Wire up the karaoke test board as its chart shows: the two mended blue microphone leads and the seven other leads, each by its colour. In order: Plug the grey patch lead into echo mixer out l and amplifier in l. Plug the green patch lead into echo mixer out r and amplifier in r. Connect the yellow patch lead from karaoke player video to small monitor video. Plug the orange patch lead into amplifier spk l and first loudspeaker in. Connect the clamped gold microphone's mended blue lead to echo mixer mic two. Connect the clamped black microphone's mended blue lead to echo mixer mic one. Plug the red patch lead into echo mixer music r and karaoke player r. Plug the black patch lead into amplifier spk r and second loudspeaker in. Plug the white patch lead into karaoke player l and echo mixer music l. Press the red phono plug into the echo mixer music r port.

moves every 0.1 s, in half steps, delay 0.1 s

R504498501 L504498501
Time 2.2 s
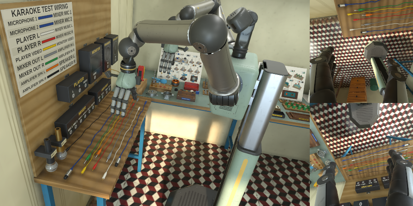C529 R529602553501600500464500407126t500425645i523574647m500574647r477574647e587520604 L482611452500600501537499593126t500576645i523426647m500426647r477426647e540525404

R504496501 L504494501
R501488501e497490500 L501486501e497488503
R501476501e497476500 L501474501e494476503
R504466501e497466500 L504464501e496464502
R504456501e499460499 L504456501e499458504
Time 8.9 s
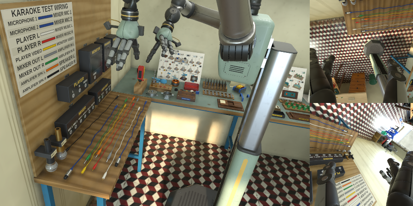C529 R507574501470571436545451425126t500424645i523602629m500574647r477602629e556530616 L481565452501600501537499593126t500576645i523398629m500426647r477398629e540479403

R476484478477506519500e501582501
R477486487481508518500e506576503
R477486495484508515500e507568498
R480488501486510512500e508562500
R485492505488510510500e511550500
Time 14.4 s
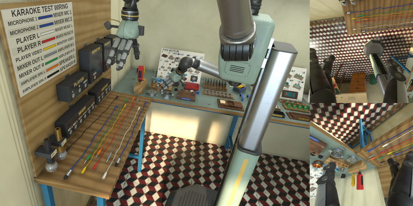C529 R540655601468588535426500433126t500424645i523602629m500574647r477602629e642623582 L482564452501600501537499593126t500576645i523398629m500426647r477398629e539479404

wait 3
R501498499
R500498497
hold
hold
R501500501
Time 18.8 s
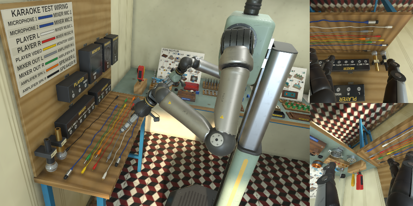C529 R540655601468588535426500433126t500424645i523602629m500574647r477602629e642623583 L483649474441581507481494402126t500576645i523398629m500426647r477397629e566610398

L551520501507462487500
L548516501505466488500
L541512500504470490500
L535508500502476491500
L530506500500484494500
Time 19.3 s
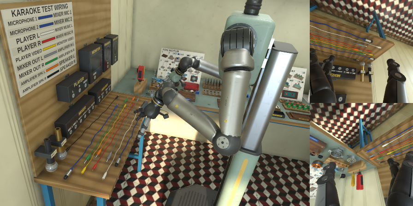C529 R540655601468588535426500433126t500424645i523602629m500574647r477602629e642623583 L495654473451587493514500401126t500576645i523398629m500426647r477397629e576617408

L520504499500488497500e509508514
L510502498500492497500e509508514
L506500500e506504508
Le501500501
hold
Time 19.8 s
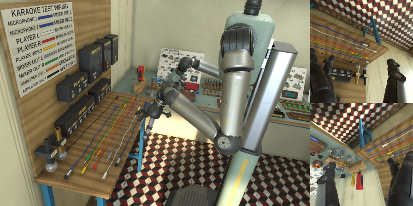C529 R539655601468588535426500433126t500424645i523602629m500574647r477602629e642623583 L499655473455588490522500402126t500576645i523398629m500426647r477397629e578619411

hold
hold
hold
L503498500
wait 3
B507498502
B518495506
B530492511
B541489515
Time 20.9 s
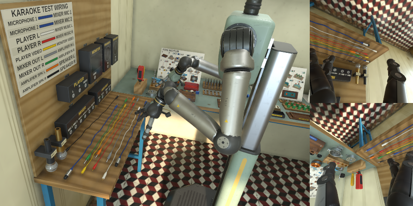C529 R537654601468588535427500432126t500424645i523602629m500574647r477602629e638623585 L498655474454588489522500403126t500576645i523398629m500426647r477397629e576619413

B550487517
B555486519
B555486520
B554487519
B549488517
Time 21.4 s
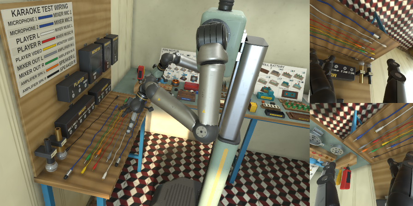C529 R506655613466588532431500427126t500424645i523602629m500574647r477602629e609623602 L475655483456588486529499404126t500576645i523398629m500426647r477397629e559619426

B541489515
R506496497 B531491511
B519495507
hold
hold
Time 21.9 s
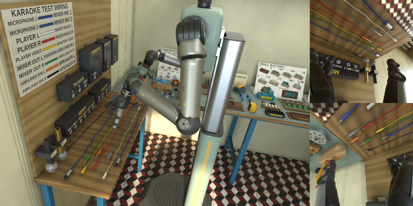C529 R483656619465589530435500424126t500424645i523602629m500574647r477602629e588623614 L459655488456589484534499406126t500576645i523398629m500426647r477397629e546618435

hold
hold
hold
hold
hold
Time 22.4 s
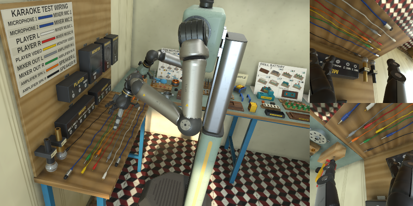C529 R484655618464588530435500424126t500424645i523602629m500574647r477602629e587623614 L460655487456588484534500406126t500576645i523398629m500426647r477397629e546619435

hold
hold
hold
R501504499500504500500t500502500m500498500 L501504499500496500500t500498500m500502500
R500510500499508501500t500506500m500495500 L503510497500492500500t500494500m500506500
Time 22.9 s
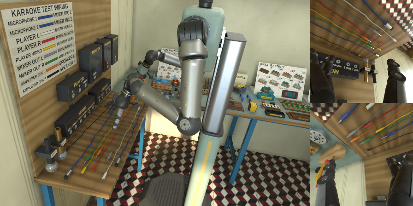C529 R484655619464588530435500424126t500424645i523602629m500574647r477602629e587623614 L460655487456588484534500406126t500576645i523398629m500426647r477397629e546619435

R503514500499514501500t500509500m500492500 L506516497500486500500t500491500m500509500
R507520498497518503500t500510500m500490500 L508520494503480500500t500490500m500510500
R508526500494524503500t500510500m500490500 L511526491503476500500t500490500m500510500
R508532500494530503500t500508500m500489500 L514532491503472500500t500492500m500510500
R508536497496532504500t500507499m500489499 L512534490503468500500t500493500m500511500
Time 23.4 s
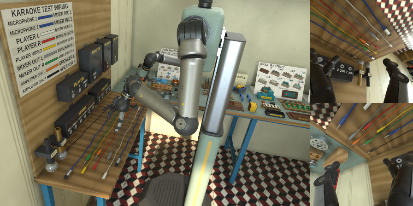C529 R484660619468588534424497435108t500436646i523602629m500562647r477602629e586619624 L461660486459589479548501412107t500564646i523398629m500439647r477397629e542617432

R508538500496534504500t500506499m500489499 L511538491503466500500t500494500m500511500
R508538500494534503500t500506500m500490500 L512540490501464499500t500494499m500511499
R508538500494534503500t500507500m500489496 L514538488501464499500t500493499m500511495
R510538498494534503500t500508500m500489492 L515538489504466498500t500492499m500511490
R510538498494534503500t500509499m500489487 L514538488503466500500t500492500m500511487
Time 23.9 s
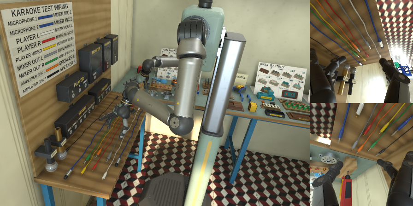C529 R486671619477589539408492463082t500445645i523602629m500545646r477602629e580616632 L464671483469590468574502432081t500554645i523398629m500456645r477397629e537617432

R508538497496534504500t500509497m500490488 L512540490503464500500t500491497m500510489
R506540500496534504500t500509494m500490492 L509540490503466500500t500491494m500510493
R499550510494530503500t500509491m500490496 L499550486503472500500t500491491m500510497
R491558516496524502500t500509488m500490499 L489560482503476500500t500491488m500510499
R485558519499514501500t500509489m500495500 L482558481503486500500t500490489m500505500
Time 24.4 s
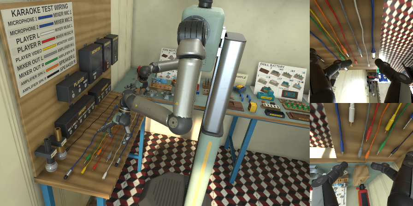C529 R488683619487590541401489494051t500459640i523602629m500527631r477602629e576617631 L466683480481591462591503459051t500541640i523398629m500473631r477397629e536618435

R484550520t500509492m500495500 L477550484500496500500t500490493m500505500
R487536518t500508497m500496500 L481536488t500492497m500504500
R492524512t500507499m500496500 L488524492t500493499
R497510506499500501500t500506501 L497510494t500494500
Rt500506501 L500502497501500501500t500494500
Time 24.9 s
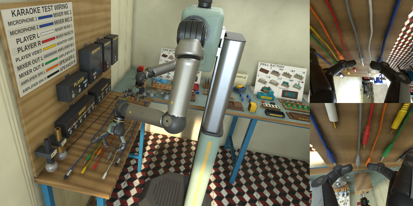C529 R484696624490590542401488501030t500472628i523602629m500519631r477602629e569616633 L461696476484591461594502465029t500528629i523398629m500481631r477397629e531619437

L501498499
Rt500504500 Lt500496500
Rt500501499m500498499 L501500499t500499499m500504498
R501500501500496500500t500505497i500498502m500491496r500498502 L498508493t500501500m500501500
R503502503501492499500t500502500i500500499m500501500r500500499 L497518486t500500499
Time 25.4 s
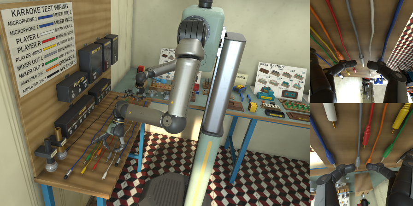C529 R484696624489590542401488501022t500478629i523602629m500518630r477602629e569616633 L461697476483591462594503465021t500522629i523398629m500482630r477397629e531619436

R504504504504488498500t500503499i500499500m500497499r500499500 L497524486t500495498i500503503m500507497r500503503
R506506505504484498500t500500501i500502498m500505502r500502498 L497526489500498500500t500497500i500499500m500499500r500499500
R505506507504482498500i500502498r500502498 L498522493
R506508505504482498500 L501516499t500500501r500499499
R506508505504484498500 L501512499
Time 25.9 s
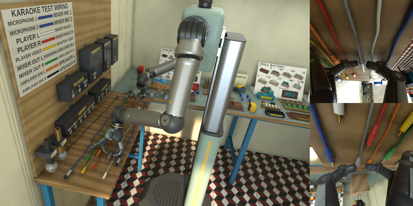C529 R485697626485589543401490488019t500480629i523599632m500517630r477599632e568613637 L459702473483591462594503466017t500519628i523396628m500484630r477398630e529618435

R505508507504484498500
R504508504503484497500i500503498r500503498 Li500502502
R505508507503484497500
R504514504503488497500i500504496r500504496 Lt500500501i500503502
R503518503503492500500 Li500504503
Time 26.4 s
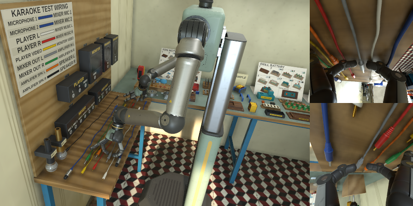C529 R486700627480588543404492472020t500480629i523600632m500518630r477600632e566609643 L460703473482591463594505466019t500520628i523395627m500483630r477399630e529617435

R501516499 Lt500500501
R501514499500498500500 Li500502501
Li500501500
R501504499t500500501 Li500501500
Rt500503501m500497500 Lt500496500i500501501m500503500
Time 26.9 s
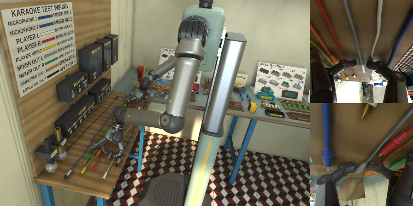C529 R486704628479588543405493468020t500480628i523603629m500518630r477602629e564608644 L459703473481591463594506466020t500520629i523397628m500483630r477399630e529617435

Rt500504501m500495500 Lt500495500m500504501
Lt500495500m500504501
Rt500503501m500495500 Lt500496500m500505500
Rt500503501m500495500 Lt500496500m500505500
Rm500495500 Lm500505500
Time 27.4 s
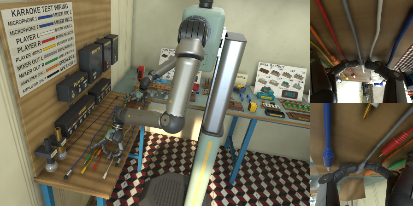C529 R486704628479588543406493468012t500484628i523603629m500514631r477602629e564608644 L459703473482591463594505466012t500516629i523396628m500487631r477399630e529617435

Rt500501500i500499501m500495498r500500501 Lt500498498m500505497r500499499
Rt500509495i500496503m500485490r500497503 Lt500490494i500504504m500516490r500502501
Rt500515491i500494505m500476482r500494505 Lt500484489i500507506m500525481r500505504
Rt500517489i500494505m500474479r500494505 Lt500482488i500509508m500526480r500507505
Ri500494505m500473479r500494505 Li500508507m500526480r500505504
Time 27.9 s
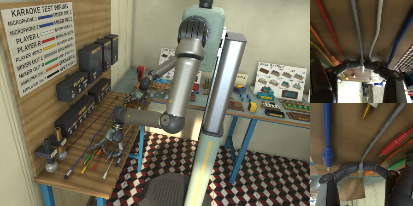C529 R486704628479588543406493468008t500485628i523601630m500510630r477600631e564608644 L459703473481591463594505466007t500515629i523396627m500490630r477403634e529617435

Rt500518488i500494505r500494505 Lt500481487i500507506r500503502
Ri500494505r500493505 Li500509508r500501501
Ri500494505r500493505 Li500510508m500527480r500501501
Li500510508r500502501
Rt500519487i500494505m500473479r500494503 Li500508507m500527479r500502501
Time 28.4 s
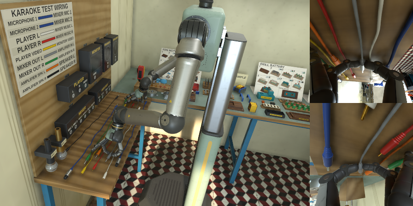C529 R486703628478588543406492468007t500485629i523599632m500510630r477590639e565608644 L459703473481591463594506466007t500515629i523397629m500490630r477410639e529617435

Ri500494505r500496502 Li500506505
hold
Ri500494505r500494503 Lt500481487i500509508
Ri500493506 Li500511509
R501502501t500519487i500492506r500494503 L503504497
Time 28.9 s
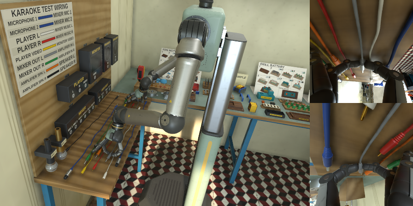C529 R486703628478588543406491468007t500485629i523598633m500510630r477587641e565608645 L459703473481591463594506466007t500515629i523398629m500490630r477416643e529617435

R503494503i500492506r500494503e496500499 L504496496i500508507
R503488503 L506488497
R504484501t500519486i500493505m500472478r500495502 L506482497496500496500
R506480500 L508474500i500508507m500528478
R504474498t500516489i500497502m500476483r500497501 L511464502i500508506
